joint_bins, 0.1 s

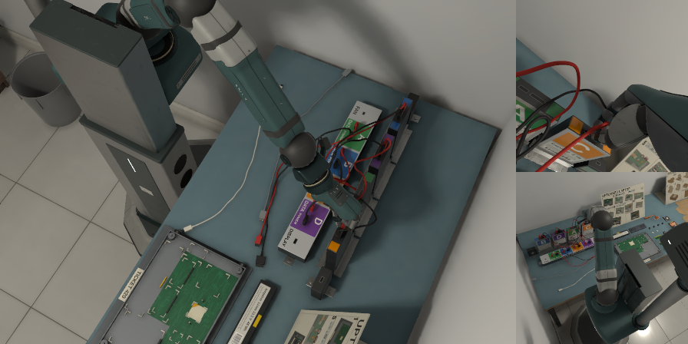R joints 106 40 96 2 -10, -115 -628 177, -12 -7 -99, -15 -98 8, 0, tips 12 39 124, 18 56 125, 7 45 63. Torso joints 686. Base. Camera -589 -782 1431, 35 28 -89, 49 -87 -7

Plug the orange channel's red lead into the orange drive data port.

128 128 128 128 128 0 128 128 128 128 128 128 128 128 128 128 128 128 128
